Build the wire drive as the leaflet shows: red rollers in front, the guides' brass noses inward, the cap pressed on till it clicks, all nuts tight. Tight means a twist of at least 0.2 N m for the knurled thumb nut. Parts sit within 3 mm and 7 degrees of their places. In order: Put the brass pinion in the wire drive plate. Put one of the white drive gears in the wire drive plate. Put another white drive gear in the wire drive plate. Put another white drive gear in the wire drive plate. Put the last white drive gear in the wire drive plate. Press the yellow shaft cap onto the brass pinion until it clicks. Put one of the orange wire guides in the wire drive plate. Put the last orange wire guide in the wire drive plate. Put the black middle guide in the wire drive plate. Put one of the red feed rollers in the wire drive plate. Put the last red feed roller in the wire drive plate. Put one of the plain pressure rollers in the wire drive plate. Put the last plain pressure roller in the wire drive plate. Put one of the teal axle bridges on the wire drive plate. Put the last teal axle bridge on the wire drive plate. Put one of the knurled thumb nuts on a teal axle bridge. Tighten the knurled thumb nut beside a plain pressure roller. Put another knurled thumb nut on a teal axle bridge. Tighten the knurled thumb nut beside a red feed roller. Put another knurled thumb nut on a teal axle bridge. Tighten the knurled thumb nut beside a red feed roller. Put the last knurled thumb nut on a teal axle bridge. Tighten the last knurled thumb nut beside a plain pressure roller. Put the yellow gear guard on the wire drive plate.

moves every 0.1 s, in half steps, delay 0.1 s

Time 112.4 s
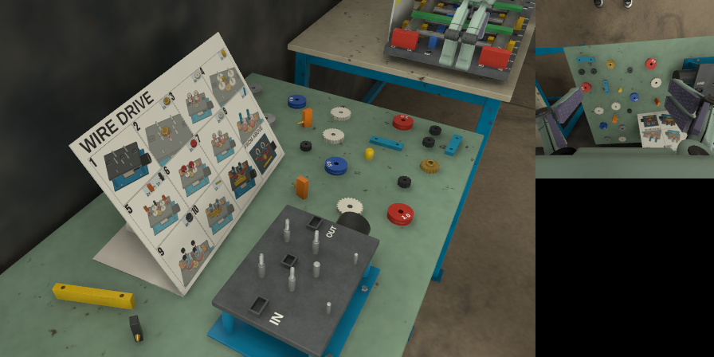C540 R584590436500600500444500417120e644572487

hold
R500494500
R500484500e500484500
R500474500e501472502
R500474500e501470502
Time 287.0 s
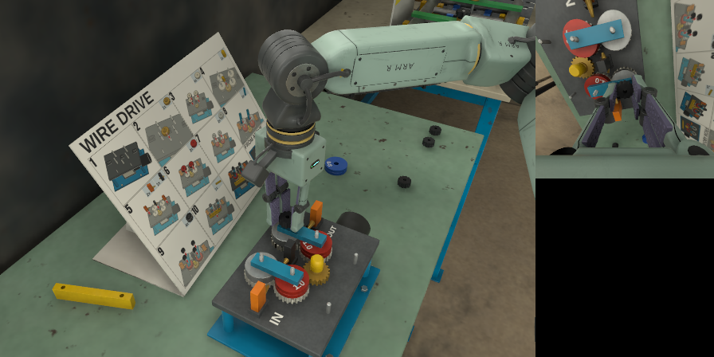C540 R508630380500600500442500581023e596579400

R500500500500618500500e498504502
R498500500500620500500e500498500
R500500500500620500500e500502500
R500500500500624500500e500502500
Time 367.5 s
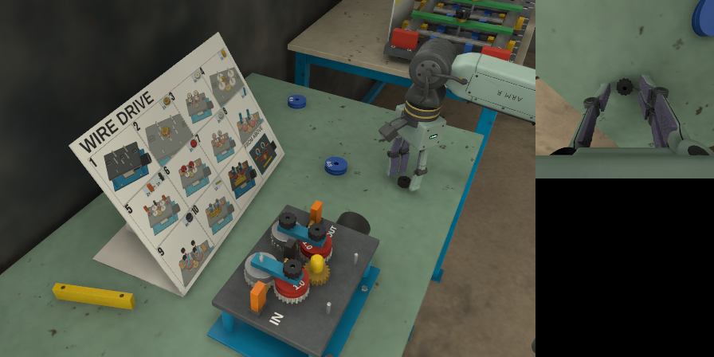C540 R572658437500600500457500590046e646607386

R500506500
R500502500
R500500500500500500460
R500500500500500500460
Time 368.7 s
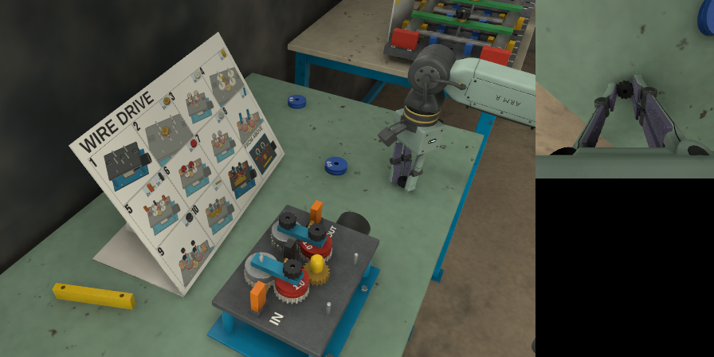C540 R572661437500600500457500590023e646608386

R500472498500488500500
R495446495500472500500
R473432475500452500500
R448436453500436500500
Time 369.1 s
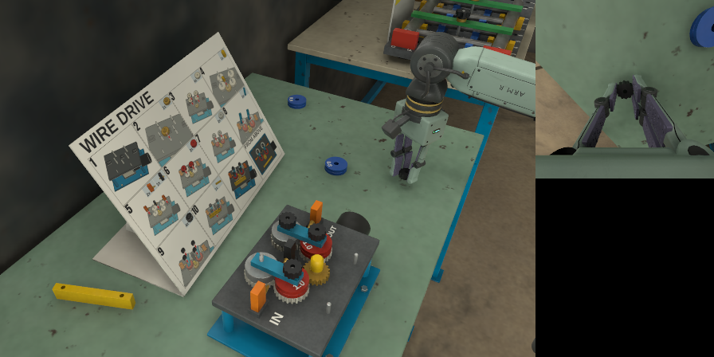C540 R571653436499600500445500583023e646605386

R435438438500426498500e472442512
R429438433500422498500e468440513
R427438431500422500500e460444514
R425440429498420500500e458444513
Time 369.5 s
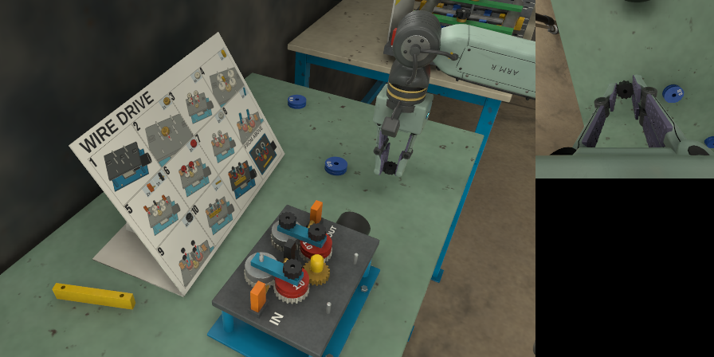C540 R554638420500600501406500535023e638592389

R424442427498422500500e451456518
R424446425498422500500e442476526
R424454425498422500500e434486529
R424462425498422500500
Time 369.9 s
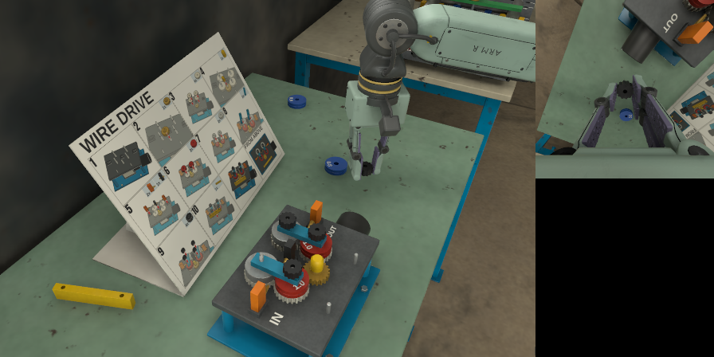C540 R538626405500600500402500478023e626585394

R423468422500420500500
R426476423500422500500
R423484422498420500500
R426492423498422500500
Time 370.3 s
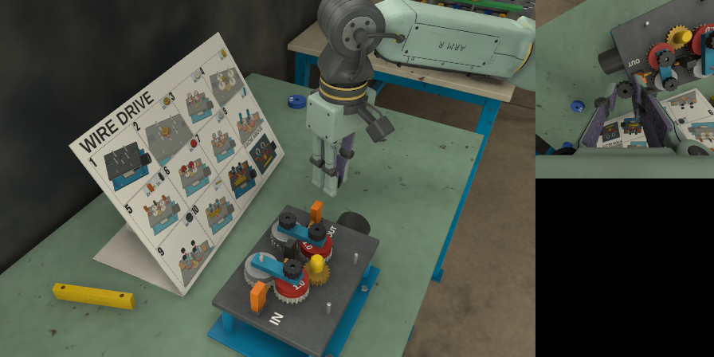C540 R524621390500600501426501432023e613584399

R425496419498422500500
R422498416500422500500e396500511
R422500416500424500500e395502505
R427506421500426502500e398508500
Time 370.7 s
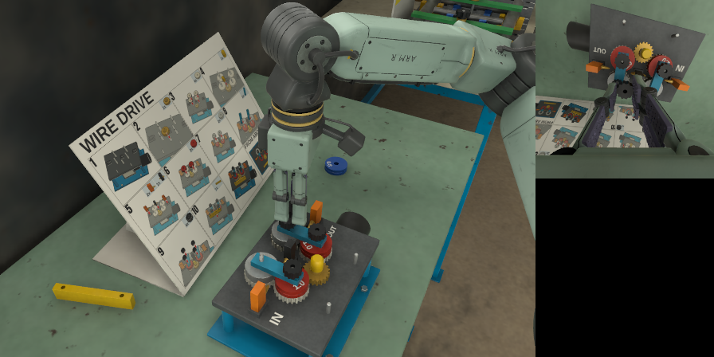C540 R506620370501600501483501401023e585585403

R449522447498438502500e431522502
R471532469498448502500
R489524488498470500500
hold
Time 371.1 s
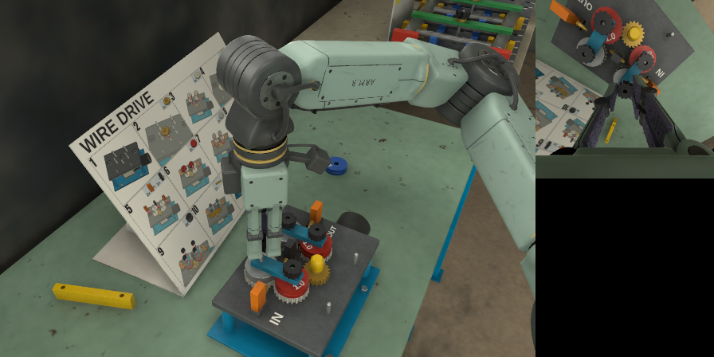C540 R498625362500600500520500402023e574590403

R500502500
hold
hold
hold
R500504502
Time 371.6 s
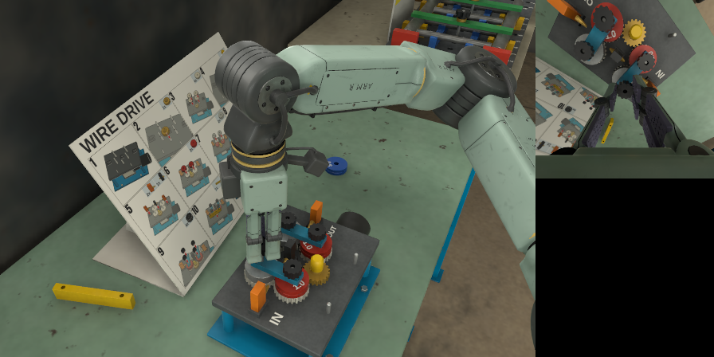C540 R498625362500600500520500402023e574590403

R500510502
R500514502
R500514500
R500516500
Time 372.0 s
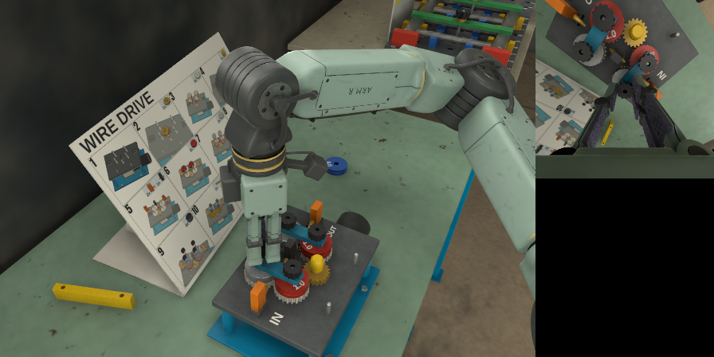C540 R498628362500600500520500402023e575591404

R500516500
hold
R500502500
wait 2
R500502500500548502500
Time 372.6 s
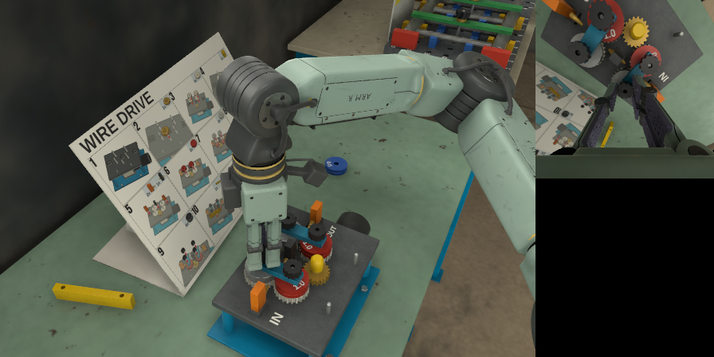C540 R498630362500600500520500402023e575592404

R500502500500598502500
R500502500500618500500
R500502500500620500500e518450486
R500502500500620500500
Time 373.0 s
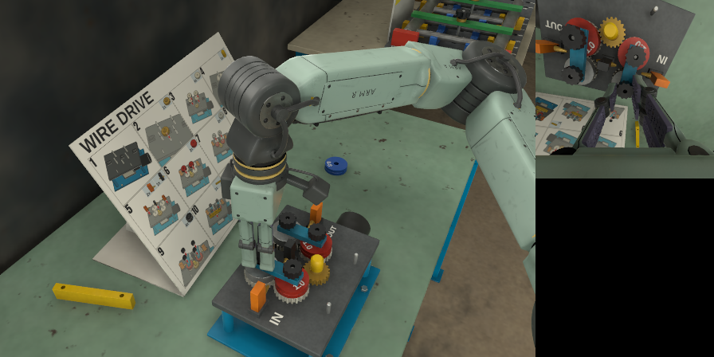C540 R498630362500600500455500411023e578584402

R500502500500620500500
R500502500500622500500e507480493
R500502500500620500500e500504502
R500502500500620500500e500502500
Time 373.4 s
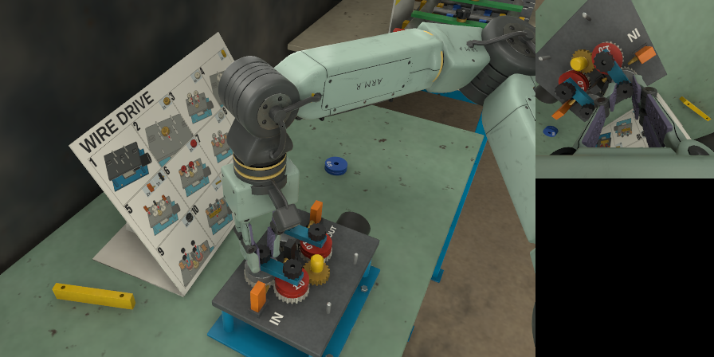C540 R498630362500600500406500467023e580578400

R500502500500620500500e500504502
R500502500500622500500e502500500
R500502500500620500500e500504502
R500502500500620500500e498504502
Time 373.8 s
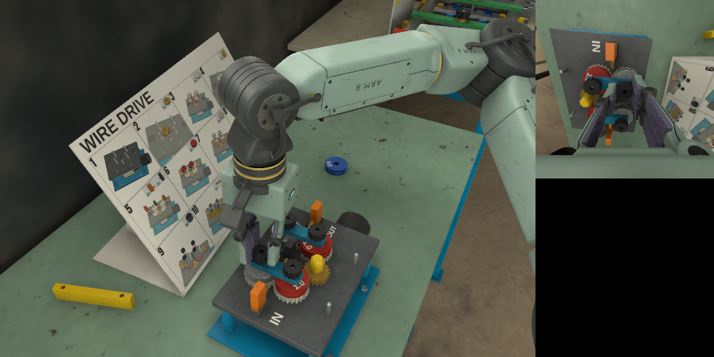C540 R498630362500600500421500562023e580579400

R500502500500618500500e500500500
R500502500500618500500e500504502
R500502500500618500500e500500500
R500502500500620500500e498506502
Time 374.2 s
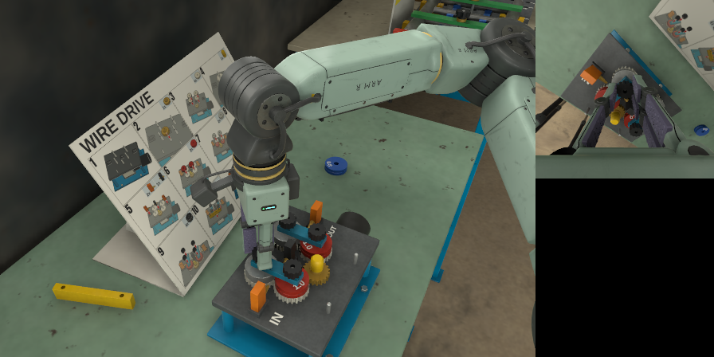C540 R498630362500600500497500600023e580579400

R500502500500620500500e500502500
R500502500500620500500e500502500
R500502500500620500500e498504502
R500502502500622500500e500500500
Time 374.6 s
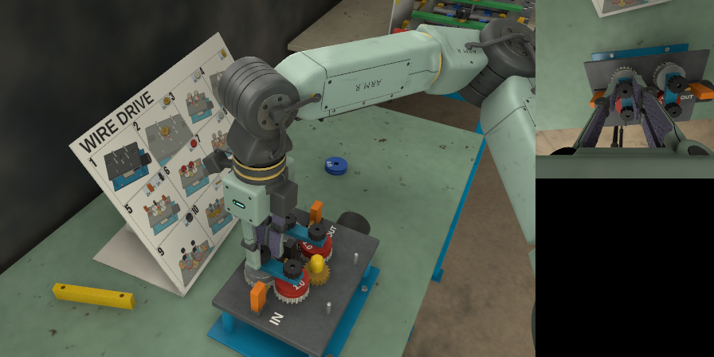C540 R498630362500600500575500566023e580579400

R500502502500618500500e500504502
R500502502500618500500e502494498
R500502500500618500500e500498500
R500502500500622500500e503490495
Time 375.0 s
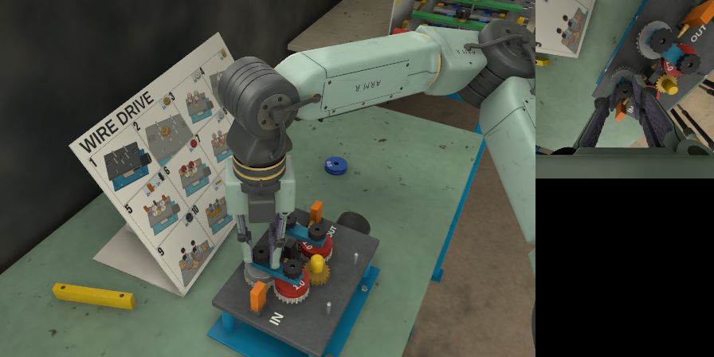C540 R498630362500600500599500483023e580578400

R500504500500608500510
R500504500500570500507
R500502500500526500500
hold
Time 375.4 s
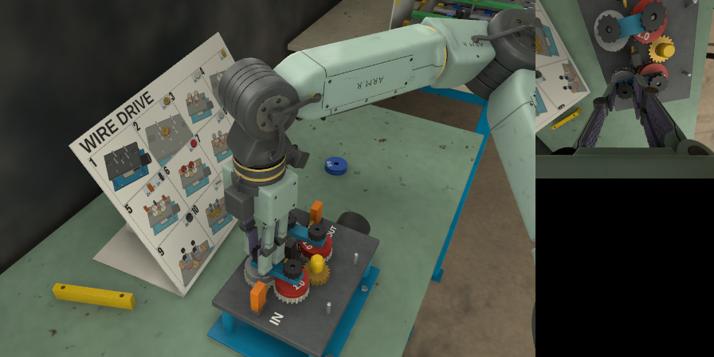C540 R498631362500600500570500428030e581574398

hold
R500500500500500500500
hold
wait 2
R500498500500450500500
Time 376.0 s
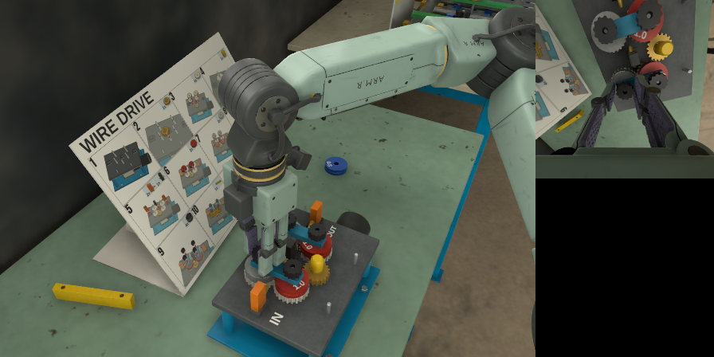C540 R498631362500600500569500428030e581574398

R500496500500400500500e487546519
R500498500500382500500
R500500500500382500500
R500500500500378500500
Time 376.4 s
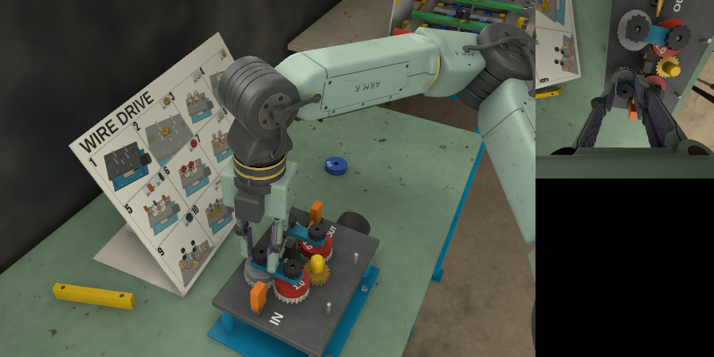C540 R498630362500600500597500477030e579582401

R500500500500380500500e493518505
R500500500502380500500e496508503
R500500500502380500500e500498500
R500500500500378500500e496506501
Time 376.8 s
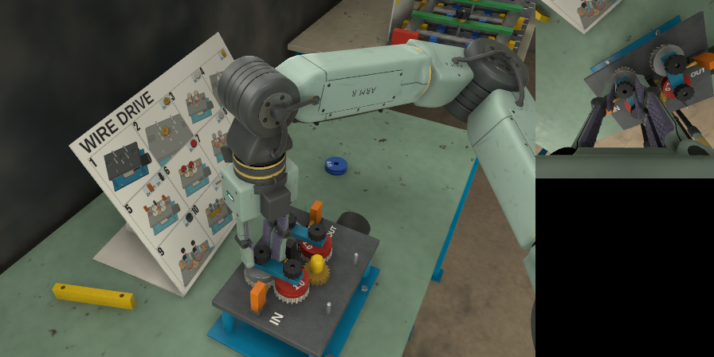C540 R498630362500600500572500570030e577587403

R500500500500380500500e502498500
R500500500500380500500e502494498
R500500500500380500500e500496498
R500500500500378500500e500500500
